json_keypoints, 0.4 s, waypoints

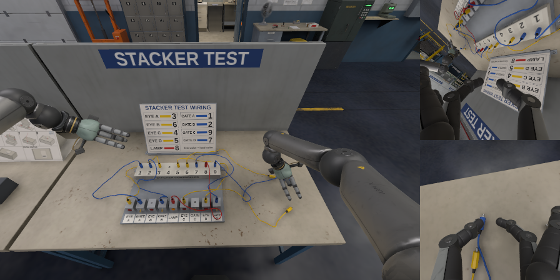R 585 -410 54, -3 -61 -79, -100 7 -2, 22, tips 0 -21 145, 23 102 129, 0 19 146, -23 102 129. L 614 365 315, 22 -72 -65, 61 62 -49, 23, tips 0 21 145, 23 -102 129, 0 -19 147, -23 -99 133. Base. Head 0 45. Camera 137 1 791, 70 0 -71, 0 -100 0
{"right": {"points": [587.8, -336.3, 149.0, 605.6, -411.1, 54.5, 563.6, -408.0, 53.5], "thumb": [0.0, -21.1, 144.7], "index": [23.0, 102.3, 129.3], "middle": [0.0, 18.7, 146.1], "ring": [-23.0, 102.5, 128.9]}, "left": {"points": [587.9, 451.7, 393.2, 627.0, 378.1, 304.3, 600.8, 351.4, 325.2], "thumb": [0.0, 21.1, 144.8], "index": [23.0, -102.4, 129.1], "middle": [0.0, -19.4, 146.6], "ring": [-23.0, -98.6, 132.7]}, "base": [0.0, 0.0, 0.000], "head": [0.000, 0.786]}

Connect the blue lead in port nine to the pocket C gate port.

{"right": {"points": [620.8, -334.1, 136.0, 632.2, -410.3, 41.6, 590.9, -402.6, 39.8], "thumb": [0.0, -21.3, 144.6], "index": [23.0, 102.1, 129.5], "middle": [0.0, 18.5, 146.0], "ring": [-23.0, 101.8, 129.5]}, "left": {"points": [588.7, 452.6, 392.5, 627.7, 379.0, 303.5, 601.5, 352.3, 324.5], "thumb": [0.0, 21.0, 144.7], "index": [23.0, -102.2, 129.4], "middle": [0.0, -19.5, 146.6], "ring": [-23.0, -102.0, 129.3]}, "base": [-0.1, 0.0, 0.000]}
